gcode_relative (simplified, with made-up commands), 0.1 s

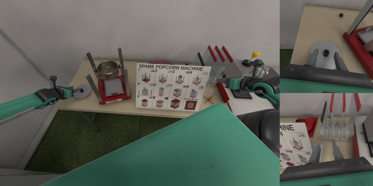R 318 -625 223, 76 -18 -62, -24 -97 -1, 35. L 737 187 76, 62 -48 -62, -62 -78 -1, 48. Base. Head -24 54. Camera 120 -31 679, 54 -24 -81, -41 -91 0

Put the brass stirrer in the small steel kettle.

T1 G91 G1 X-6.7 Y-5.3 Z-21.9 A0.0 B0.0 C-1.1 S35.5
